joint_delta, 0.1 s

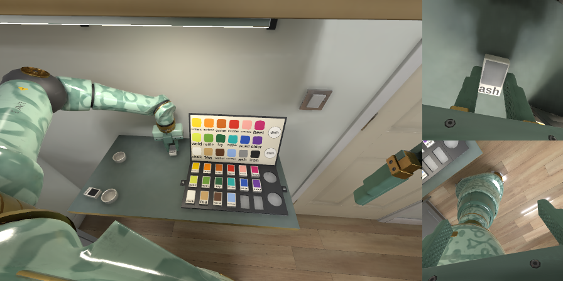R joints 108 49 -72 132 -111 131 -140, 294 -186 346, 0 0 -100, 0 -100 0, 110. L joints 95 56 -122 90 -108 70 -135, 462 372 43, 0 0 -100, 51 -86 0, 29. Torso joints 426. Base. Head 24 46. Camera 113 33 565, 63 28 -72, 41 -91 0

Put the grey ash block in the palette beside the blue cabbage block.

L536518495569474530534472 B500500500 E499500
